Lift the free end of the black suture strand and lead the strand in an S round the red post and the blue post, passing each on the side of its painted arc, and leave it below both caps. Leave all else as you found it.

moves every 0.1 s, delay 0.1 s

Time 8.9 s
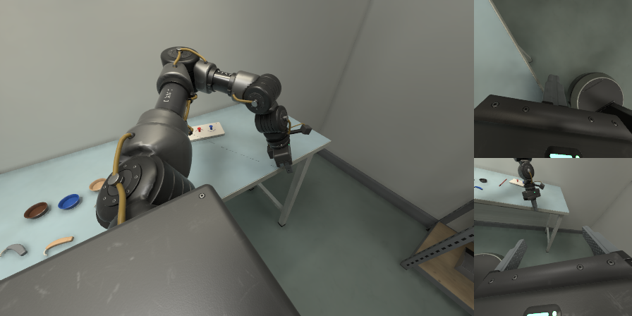C543 R608555273466538586576457549110e633567165 L547614356542591494486500401000e462538381

L496468500500500501500
L493459502500500503500
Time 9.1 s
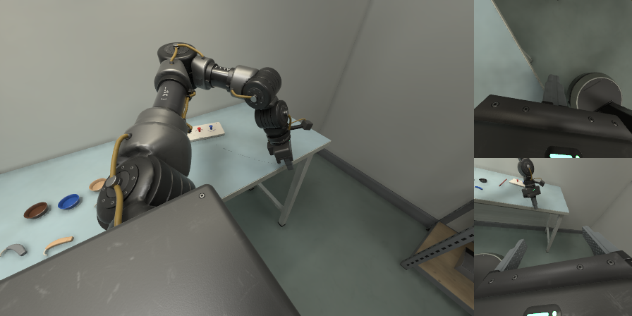C543 R608555273466538586576457549110e633567165 L547609356542591494486500401000e461536381

L490455504501500505500
L490455508502501506500
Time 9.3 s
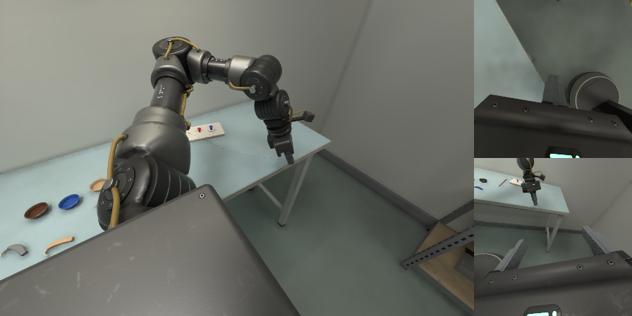C543 R608555273466538586576457549110e633568165 L546602356540591494486500401000e460532380

L491461511504502507500e503472491
L493469516508503509500e511467489
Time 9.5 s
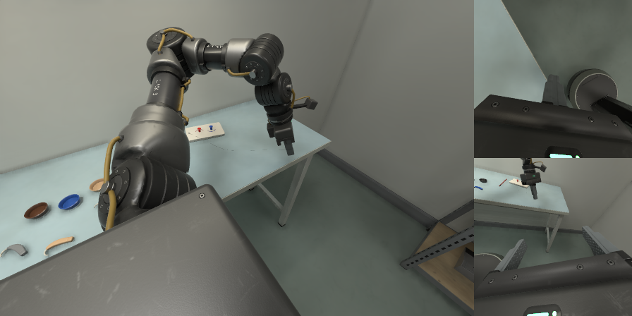C543 R608555273466538586576457549110e633568165 L543592358537593495485501401000e459528378

L496477519513505510500e517463487
L498482520515506510500e520463485
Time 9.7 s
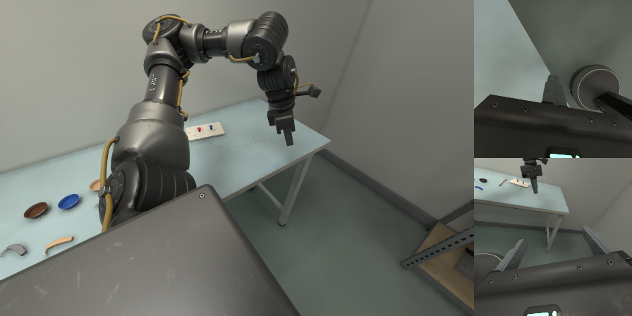C543 R608555273466538586576457549110e633567165 L542585361532595499483504401000e461521376

L499485520516507510500e520464484
L499487520516507510500e520466483
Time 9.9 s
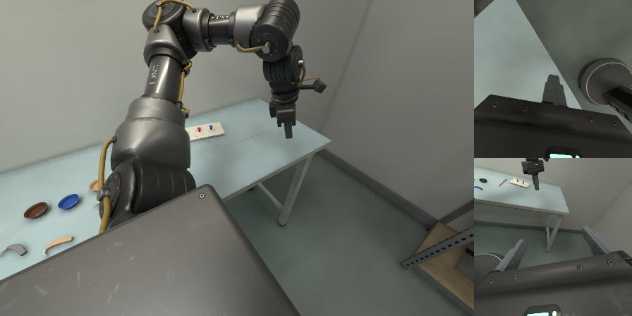C543 R608555273466538586576457549110e633567165 L541582365526596507478513403000e464514373

L500488521516507509500e520468481
L500490521515507509500e519470480
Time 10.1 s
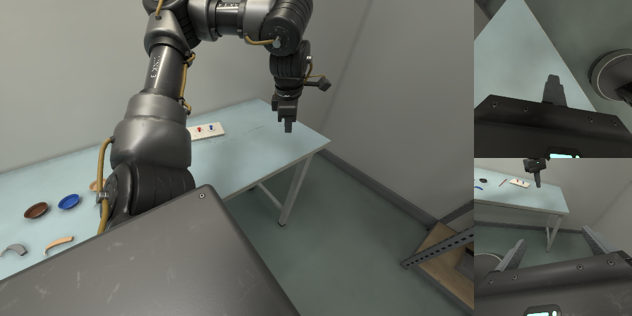C543 R608555273466538586576457549110e633567165 L541579369520597517472522406000e469507370

L500489521515507509500e519473480
L500489521515507509500e520478483
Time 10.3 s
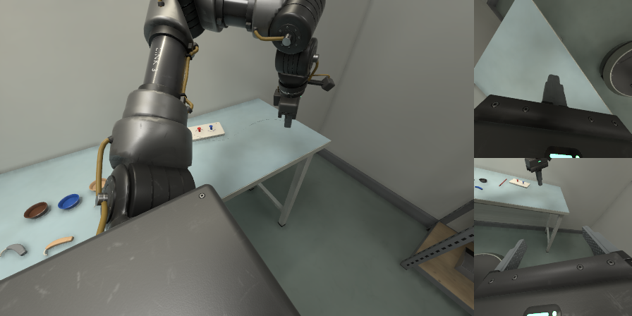C543 R608555273466538586576457549110e633567165 L541577373515595526466529411000e472501366

L500490522516507509500
L501490524516507509500
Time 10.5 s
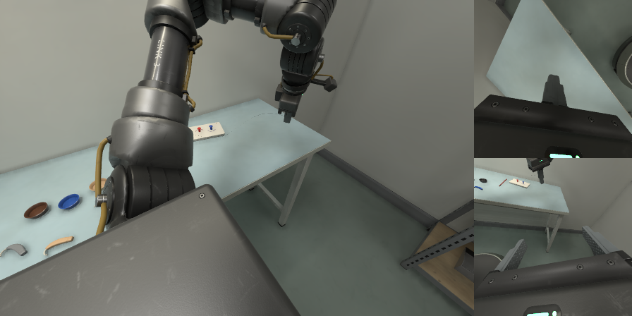C543 R608555273467538586576457549110e633567165 L541575377510593535460536416000e476496363

L501489525516507509500e518487485
L500488528515507509500e517484482
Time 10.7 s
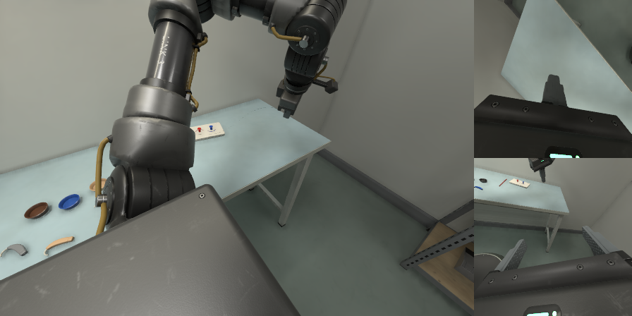C543 R608555273467538586576457549110e633568165 L541573382506589544453542422000e480494361

L500486530515507509500
L499484535513506508500
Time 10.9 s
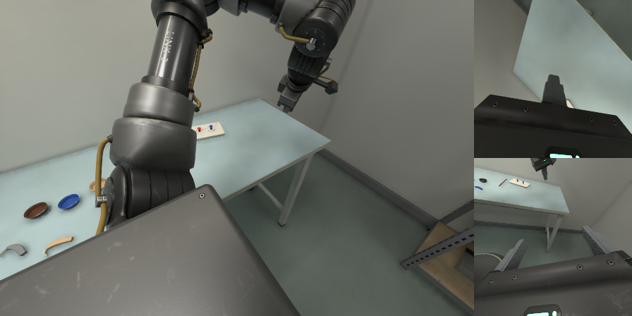C543 R608555273467538586576457549110e633567165 L542570388503584553447547429000e483491357

L498483541510505506500
L494481546505502502500
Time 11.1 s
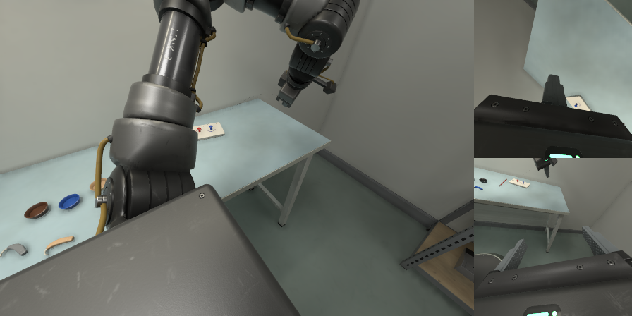C543 R608555273467538586576457549110e633567166 L542567394501579561441550437000e485490356

L491481549500498498500
L488481551496495493500
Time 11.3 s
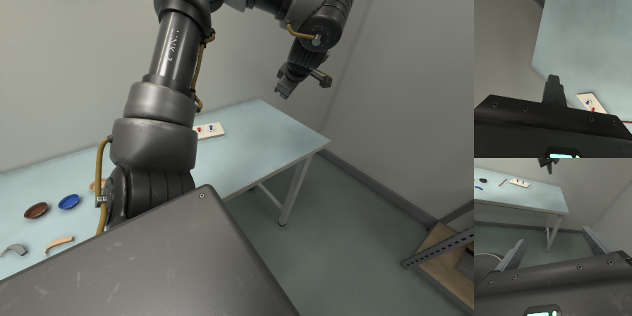C543 R608555273467538586576457549110e632567165 L541564403500577564438551440000e484491356

L487483551494493491500
L485487551493492489500e483518517
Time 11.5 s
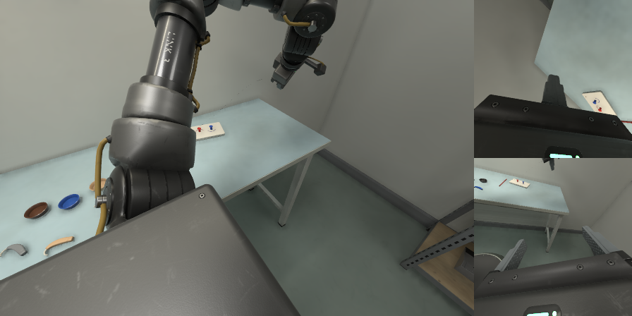C543 R608555273467538586576457549110e633567165 L539560414501578562442551437000e480493359

L484490550493492488500e487520517
L483493550493492486500e486524518
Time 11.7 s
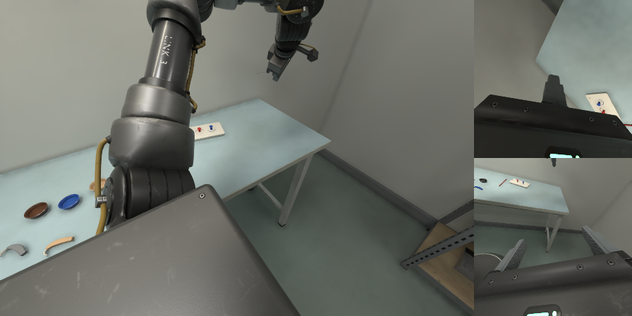C543 R608555273467538586576457549110e633567165 L536557424503581558449552431000e477496362

L484494547494493484500e488522516
L485496541495493483500e489521515
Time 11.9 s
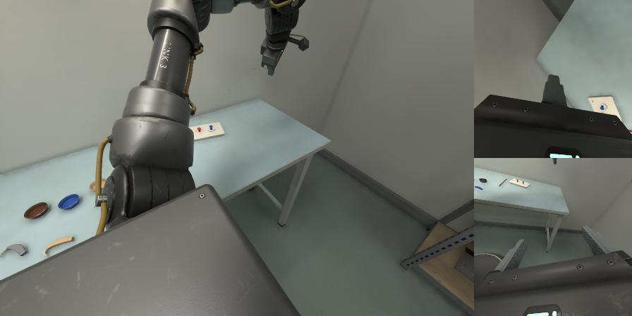C543 R608555273467538586576457549110e633567165 L532555434508584554458552426000e475500365

L488496536495493483500e491520512
L491498530496492483500e494518512
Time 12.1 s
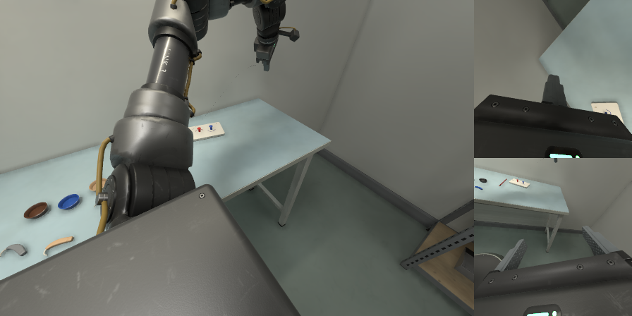C543 R608555273467538586576457549110e633567165 L529555442515585551468553422000e473504368

L495500525496491483500e494518510
L497502521497491484500e492518510
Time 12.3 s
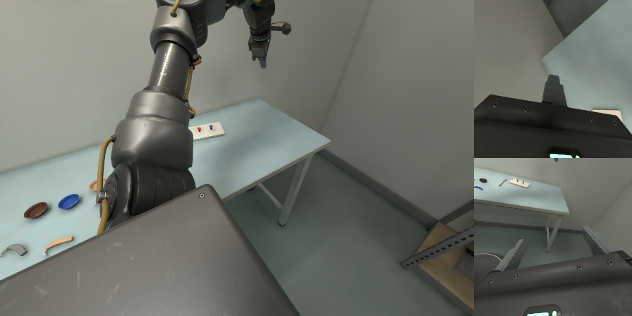C543 R608555273467538586576457549110e633567165 L527554449522584549479553418000e472508371

L498504518497490484500
L499505516498490484500
